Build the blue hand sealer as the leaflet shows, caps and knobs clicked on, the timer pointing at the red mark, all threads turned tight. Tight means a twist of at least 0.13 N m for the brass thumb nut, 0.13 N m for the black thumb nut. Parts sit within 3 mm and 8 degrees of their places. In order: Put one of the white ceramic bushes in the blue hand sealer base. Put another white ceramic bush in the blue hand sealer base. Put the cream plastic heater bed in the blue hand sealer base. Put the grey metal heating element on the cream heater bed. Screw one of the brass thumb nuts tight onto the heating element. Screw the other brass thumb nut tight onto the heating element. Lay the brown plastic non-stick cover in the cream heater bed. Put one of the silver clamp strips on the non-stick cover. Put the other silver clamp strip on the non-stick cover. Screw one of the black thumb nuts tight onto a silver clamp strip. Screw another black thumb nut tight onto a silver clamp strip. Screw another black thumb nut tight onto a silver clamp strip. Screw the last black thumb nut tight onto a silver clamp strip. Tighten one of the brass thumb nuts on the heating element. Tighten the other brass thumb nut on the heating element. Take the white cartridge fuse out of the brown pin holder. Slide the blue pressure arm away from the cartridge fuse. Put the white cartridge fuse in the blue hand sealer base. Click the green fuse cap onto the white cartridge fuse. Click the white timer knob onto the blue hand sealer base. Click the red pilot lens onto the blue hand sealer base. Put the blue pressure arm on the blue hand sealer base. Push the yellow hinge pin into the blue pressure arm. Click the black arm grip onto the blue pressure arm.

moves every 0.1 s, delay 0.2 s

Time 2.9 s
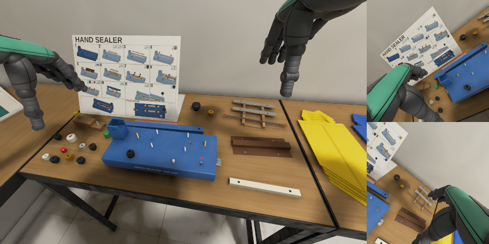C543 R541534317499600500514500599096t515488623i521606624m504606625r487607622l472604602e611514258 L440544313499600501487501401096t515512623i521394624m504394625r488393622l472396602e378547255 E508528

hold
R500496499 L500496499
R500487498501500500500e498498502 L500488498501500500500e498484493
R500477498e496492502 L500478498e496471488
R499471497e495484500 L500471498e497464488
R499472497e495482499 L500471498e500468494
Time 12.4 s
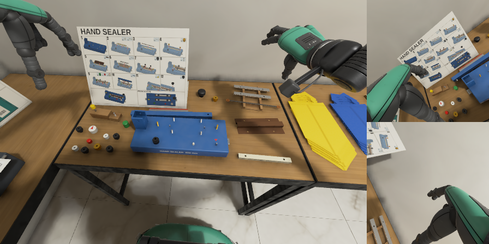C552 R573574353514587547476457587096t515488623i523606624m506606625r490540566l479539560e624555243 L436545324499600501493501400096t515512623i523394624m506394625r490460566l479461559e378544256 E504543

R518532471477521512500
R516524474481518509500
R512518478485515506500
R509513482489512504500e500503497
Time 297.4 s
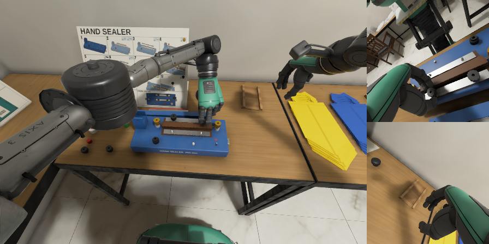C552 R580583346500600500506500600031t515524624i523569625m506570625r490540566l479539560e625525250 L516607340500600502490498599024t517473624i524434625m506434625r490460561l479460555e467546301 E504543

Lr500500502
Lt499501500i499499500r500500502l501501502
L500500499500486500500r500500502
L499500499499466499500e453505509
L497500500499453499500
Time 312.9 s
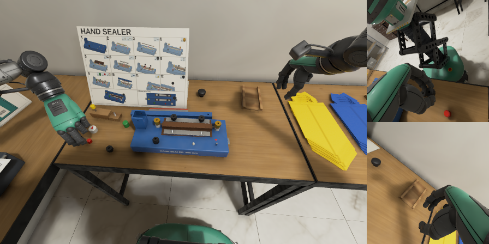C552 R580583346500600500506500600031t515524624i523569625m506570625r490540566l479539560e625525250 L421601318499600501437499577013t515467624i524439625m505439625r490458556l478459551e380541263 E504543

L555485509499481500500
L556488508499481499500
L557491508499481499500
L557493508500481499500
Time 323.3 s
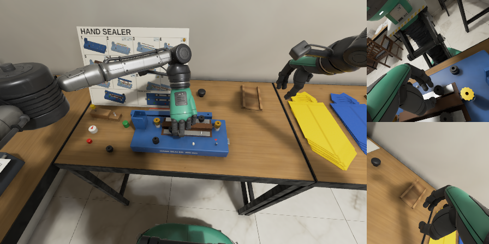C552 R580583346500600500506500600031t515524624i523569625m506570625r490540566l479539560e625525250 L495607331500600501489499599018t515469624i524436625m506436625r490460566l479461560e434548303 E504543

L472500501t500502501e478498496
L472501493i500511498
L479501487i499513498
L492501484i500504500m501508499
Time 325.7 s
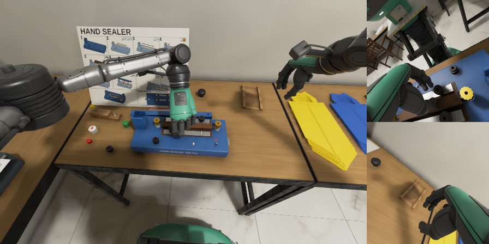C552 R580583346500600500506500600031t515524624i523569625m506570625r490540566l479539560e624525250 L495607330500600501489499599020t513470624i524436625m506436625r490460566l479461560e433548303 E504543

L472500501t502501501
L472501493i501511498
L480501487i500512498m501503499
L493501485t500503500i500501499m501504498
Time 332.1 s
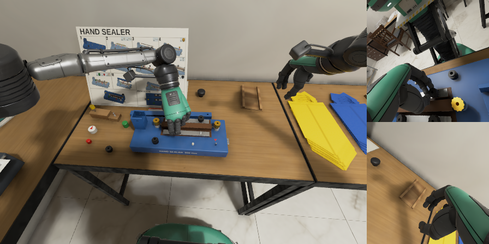C552 R580583346500600500506500600031t515524624i523569625m506570625r490540566l479539560e624525250 L491607328501600501476500597000t506458621i523441625m506446622r490457556l478458551e426540302 E504543

Lt509493499i499510497m499503500
L494501501500509502500t509498501i500507498m500501501
L494501501501528502500t509500501i500506498m500499500
L494501501501535502500t509501501m500499500r500500501l500501501e524496505
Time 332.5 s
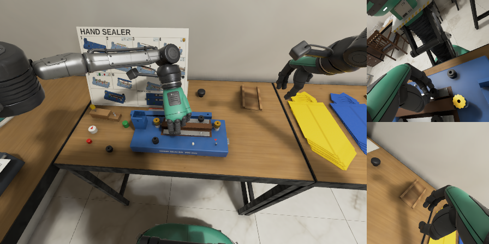C552 R580583346500600500506500600031t515524624i523569625m506570625r490540566l479539560e624525250 L491607329501600501482499598001t506459622i524440626m506446624r490457556l478458551e428540303 E504543

L495501502501522502500t509501501i499505498m500498500r500500502l501501502
Lt508500501i499505499m500498501r500501503l501501503
Lt507500501i499505499r500501503l501501503
Lt507500501i499505499r500501503l500501503
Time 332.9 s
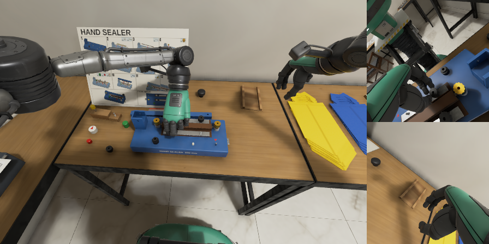C552 R580584346500600500506500600031t515524624i523569625m506570625r490540566l479539560e624525250 L491607328501600501514499599006t508463623i524440626m506445624r490458558l479459553e434539305 E504543

Lt507501501i499504499m500498501
L495502503501501501500t507505501i500499499m501494501r500500502l501501502
Lt507510501i500493499m500489501r500500502l501501504
Lt506511501i500491499m500488500r500500502
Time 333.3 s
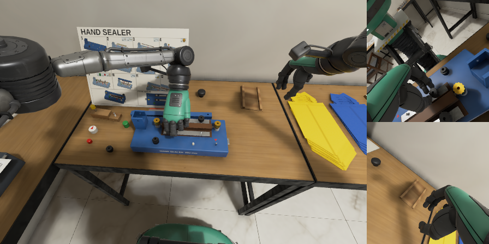C552 R580583346500600500506500600031t515524624i523569625m506570625r490540566l479539560e624525250 L491607328502600501515499599010t509465624i524439626m506442625r490459561l479460556e434539305 E504543

L497500502501499501500t504508500i500492499m500492500r500500502l500500502
Lt503506500i500496500r500500502l500500501
L500497500t502505500m500498500r500500502l500500501
L500491500
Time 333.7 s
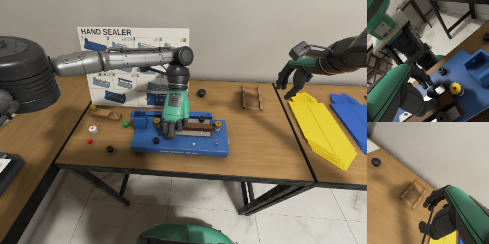C552 R580583346500600500506500600031t515524624i523569625m506570625r490540566l479539560e625525250 L490607329501600501514499599032t516477624i524430625m506430625r490459564l479461559e434539304 E504543

L498481500500499501500t500501500r500501501
L494470499500498501500t499499500r500501501
L484467496500494500500e478483496
L469473493500489500500e461484490
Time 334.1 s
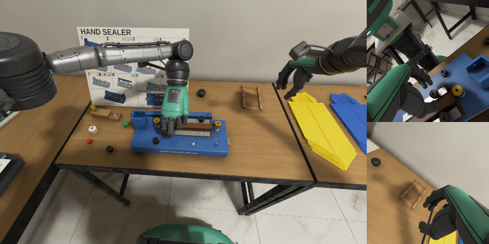C552 R580583346500600500506500600031t515524624i523569625m506570625r490540566l479539560e625525250 L489600329500600501513499599034t516479624i524430625m506429625r490459566l479461560e432536304 E504543

L456484491500484500500t500499500e449491483
L450495490500482500500e447496478
L449502490499481499500
L449508489499481500500
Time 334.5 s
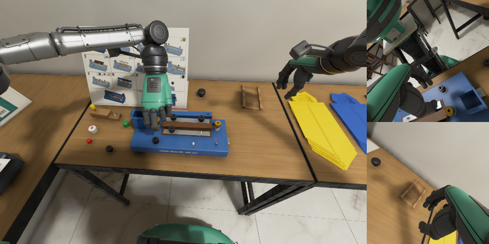C552 R580583346500600500506500600031t515524624i523569625m506570625r490540566l479539560e625525250 L474593325500600503493497600033t515477624i524430625m506429625r490460566l479461560e413531297 E504543

L449511489499481500500
L450514490499481500500e460504465
L450517490500482500500e466503466
L452520490500483500500
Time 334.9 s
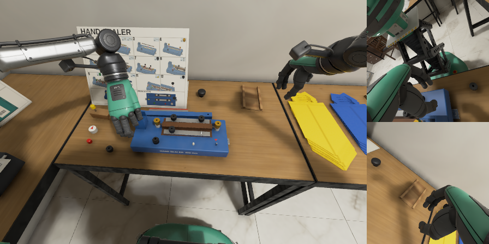C552 R580583346500600500506500600031t515524624i523569625m506570625r490540566l479539560e625525250 L450598320500600502463499593033t515477624i524430625m506429625r490460566l479461560e394533284 E504543

L460526492500485500500
L475534495500490500500
L488536498
L496528499500499501500
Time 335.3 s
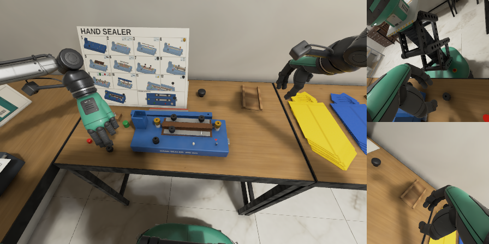C552 R580583346500600500506500600031t515524624i523569625m506570625r490540566l479539560e625525250 L436608318500600502447499585033t515477624i524430625m506429625r490460566l479461560e385536273 E504543

L500516500
L500506500500500500500
L500501500
hold
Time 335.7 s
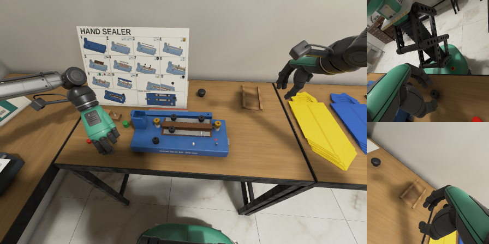C552 R580583346500600500506500600031t515524624i523569625m506570625r490540566l479539560e625525250 L435616317500600502446499584033t515477624i524430625m506429625r490460566l479461560e386539273 E504543

hold
R500500500500498500500
R500500500500495500500
R500499500500490500500
R500499500500486500500
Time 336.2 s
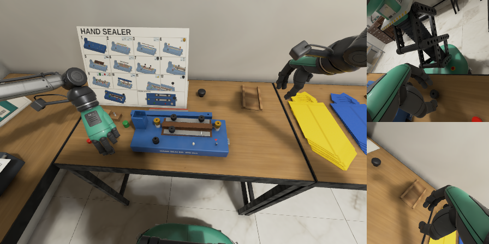C552 R580583346500600500504500600031t515524624i523569625m506570625r490540566l479539560e625525249 L435616317500600502446499584033t515477624i524430625m506429625r490460566l479461560e386539273 E504543

R500500500500483500500
R500500499500484500500
R501500500500488500500
R500499500500492500500
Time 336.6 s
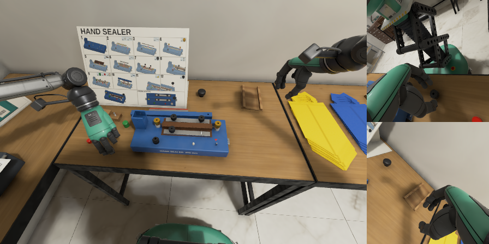C552 R580583346500600500484500599031t515524624i523569625m506570625r490540566l479539560e626526248 L435616317500600502446499584033t515477624i524430625m506429625r490460566l479461560e386539273 E504543

hold
hold
hold
L499502500
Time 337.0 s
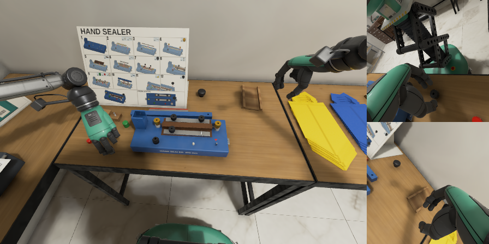C552 R580583346500600500474500597031t515524624i523569625m506570625r490540566l479539560e626527248 L435616317500600502446499584033t515477624i524430625m506429625r490460566l479461560e386539273 E504543

L499505501
L499508501
L500509500t500498500i500503500m500503500
L500508499t500495500i500506500m500505500
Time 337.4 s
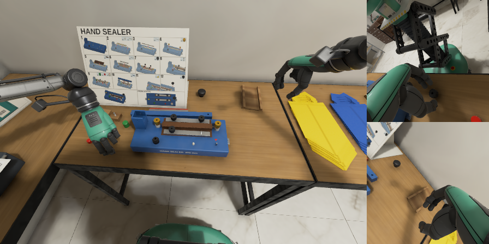C552 R580583346500600500474500597031t515524624i523569625m506570625r490540566l479539560e626527248 L435618318500600502446499584033t515477624i524430625m506429625r490460566l479461560e386540274 E504543

L500505499m500505500
L500502500t500496500i500506500m500505500
Lt500496500i500506500m500505500
L500500500t500496500i500506500m500505500
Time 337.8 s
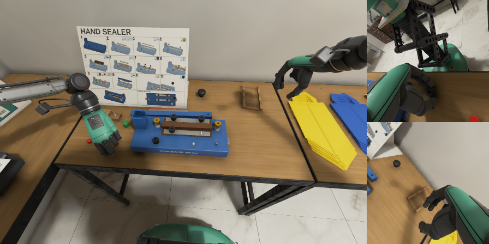C552 R580583346500600500474500597031t515524624i523569625m506570625r490540566l479539560e626527248 L435621318500600502446499584022t515472624i524436626m506435625r490460566l479461560e387540274 E504543

Lt500496500i500506500m500505500
Lt500501500i499501500m500505500
Lt500495499i499503499m500502499
L500499500t501486496i498507497m500504497r500500498l500500498
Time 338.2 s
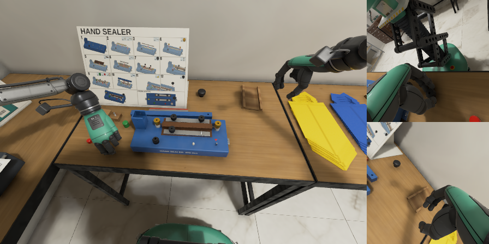C552 R580583346500600500474500597031t515524624i523569625m506570625r490540566l479539560e626527248 L435621318500600502446499584016t515471625i524441626m506440626r490460566l479461560e387540274 E504543

L500497500t502479493i498510496m500507496r500500497l501500497
L500493500t502484495i499508497m500506497
L500490500r500500497l501499497e499493499
L500489500m499507497r500500497
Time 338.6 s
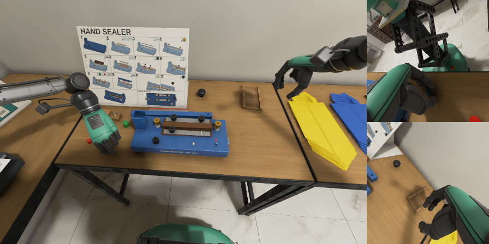C552 R580583346500600500474500597031t515524624i523569625m506570625r490540566l479539560e626527248 L435619318500600502446499584014t515469624i524441626m506440625r490460563l479461557e386540274 E504543

L500490500t502485495l500500498
L500494499r500500497l500500498
Lt502484495i498509497l500500498
Lr500499497l500499498
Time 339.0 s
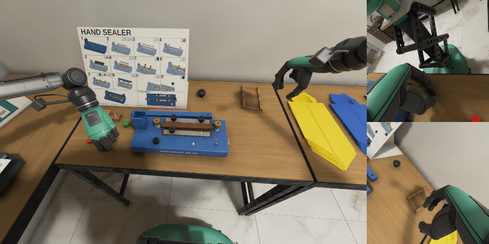C552 R580583346500600500474500597031t515524624i523569625m506570625r490540566l479539560e626527248 L435616318500600502446499584013t515469624i524441626m506440625r491460560l479460554e386538274 E504543

L500500500m500508497l500499498
L500499500t502483495i498510497
L500493500r499499499l500499499
L502485500500499500500t502482494m500508496l500499499
L508473501500497500500i497510496r499499499
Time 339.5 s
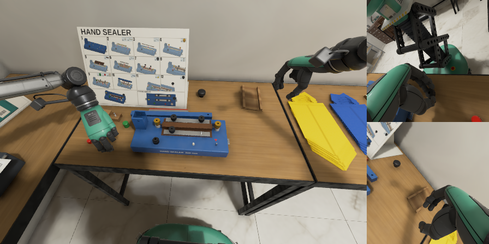C552 R580583346500600500474500597031t515524624i523569625m506570625r490540566l479539560e626527248 L435616318500600502446499584013t515469624i525441626m506440625r491459557l479459552e386538273 E504543

L515464501500495500500
L528464503500491500500t502481494r500499499
L539469504499487500500t502480493i498511496m500509496
L548478505499484500500e510492514
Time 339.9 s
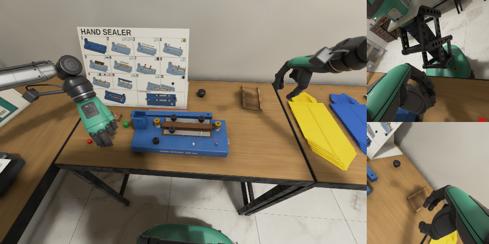C552 R580583346500600500474500597031t515524624i523569625m506570625r490540566l479539560e626527248 L439604318500600502442498581013t515469624i524441626m506440625r490458556l478458551e385535273 E504543

L551485506499483500500r500499500e512493516
L553489505500483500500e514495517
L553491505500483499500e515497517
L553492505500482499500e517496518
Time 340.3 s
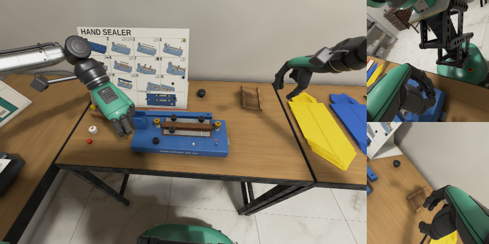C552 R580583346500600500474501597031t515524624i523569625m506570625r490540566l479539560e626527248 L459595321499600501425499566013t515469624i524441626m507440625r490457556l478458551e390533279 E504543

L553494506500482499500e519496519
L553496506500482499500e520496519
L554497506500482499500e522495519
L554498506500482499500e525495519
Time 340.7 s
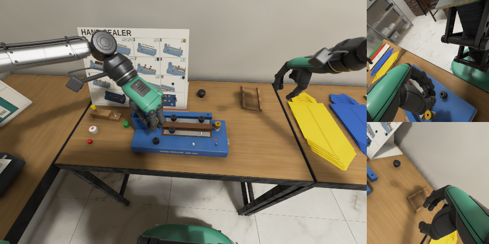C552 R580584346500600500474501597031t515524624i523569625m506570625r490540566l479539560e626527248 L481592323500600500411500546013t515469624i524441626m507440625r490457556l478458551e398531287 E504543

L554499506500482499500e528493519
L552503506500482499500e530493518
L548510506501483499500e531495517
L534521504501489499500e523503512
